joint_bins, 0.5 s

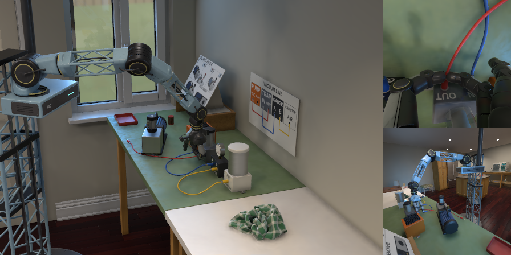R joints -11 79 34 73 -40 35 -79, 724 452 40, -4 20 -98, -65 74 17, 0, tips 0 -15 159, 30 96 175, 0 9 161, -30 96 175. Torso joints 791. Base. Camera 1468 -2114 1218, -27 89 -36, 96 29 0

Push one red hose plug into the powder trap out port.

128 127 127 131 128 126 129 0 128 128 128 128 127 129 128 128 128 128 128 128 128 128 128 128
